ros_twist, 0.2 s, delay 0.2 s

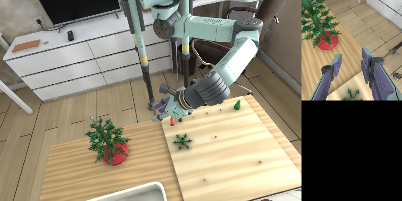R 651 -184 193, -43 -56 -71, -79 61 -1, 40. Camera 1044 -230 718, -66 5 -75, 25 96 -15

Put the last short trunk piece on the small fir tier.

twist: {linear: {x: -0.074, y: 0.175, z: -0.141}, angular: {x: 0.02, y: 0.03, z: 0.17}}
gripper: {position: 0.040}
